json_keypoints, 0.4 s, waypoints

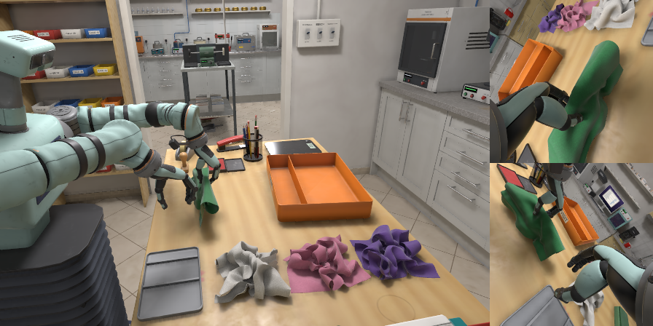R 468 -192 1051, 0 0 -100, 94 34 0, 44, tips 13 11 104, 18 68 106, 3 68 105. L 534 0 1000, -29 13 -95, -91 27 31, 3, tips 15 -31 104, 18 -49 104, 4 -45 106. Base. Camera 555 -868 1448, 11 90 -41, 99 -13 -3
{"right": {"points": [467.8, -192.0, 1171.5, 437.8, -202.7, 1051.4, 497.9, -180.9, 1051.5], "thumb": [12.6, 11.1, 104.4], "index": [17.8, 67.7, 105.6], "middle": [3.3, 67.6, 105.2]}, "left": {"points": [568.7, -15.0, 1114.1, 523.9, 3.3, 1003.8, 544.9, -2.9, 996.6], "thumb": [14.6, -31.2, 104.0], "index": [18.0, -48.9, 104.0], "middle": [3.9, -44.7, 106.1]}, "base": [0.0, 0.0, 0.000]}

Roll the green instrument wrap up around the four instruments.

{"right": {"points": [467.7, -192.1, 1171.5, 437.4, -202.8, 1051.4, 498.0, -180.9, 1051.5], "thumb": [12.7, 10.9, 104.4], "index": [17.8, 67.9, 105.6], "middle": [3.8, 68.1, 105.8]}, "left": {"points": [573.6, -16.5, 1116.4, 528.6, 2.7, 1006.4, 546.6, -3.0, 999.8], "thumb": [14.9, -48.5, 96.9], "index": [17.4, -40.3, 100.8], "middle": [4.1, -36.0, 102.0]}, "base": [0.2, 0.0, 0.000]}
